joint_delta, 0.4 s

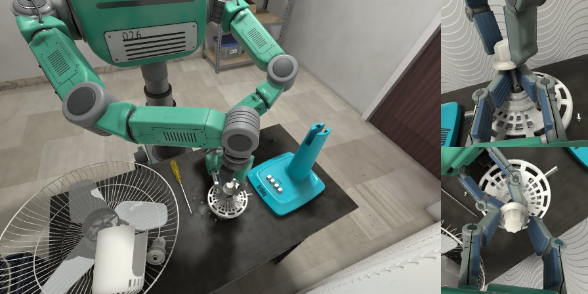R joints 75 -6 113 52 62 99 113, 601 24 144, 0 0 -100, 87 48 0, 36. L joints 73 14 60 95 -28 82 121, 598 24 105, 98 -20 1, -20 -98 0, 6. Torso joints 276. Base. Camera 839 -173 649, -56 36 -75, 48 88 6

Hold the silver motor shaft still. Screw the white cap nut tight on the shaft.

R519511455506550477018500 L500501499502501501499494 B500500500
